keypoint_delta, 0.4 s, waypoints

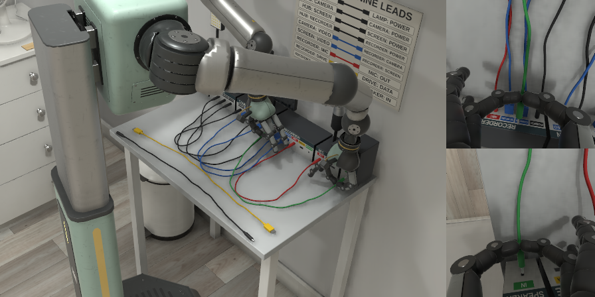R 359 1129 1303, -9 100 3, -65 -8 75, 0, tips 0 -11 129, 23 78 145, 0 7 131, -23 77 145. L 149 1085 1478, 16 99 -2, -66 12 74, 0, tips 0 11 129, 23 -77 145, 0 -6 131, -23 -77 146. Base. Camera 1156, 1 61 79, 100 -2 0

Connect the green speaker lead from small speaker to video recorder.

R503502501504500497498499504t500506497i500500500m500490494r500501500 L500500500500500499501500500t500494497i500500500m500510494r500500500 B500500499
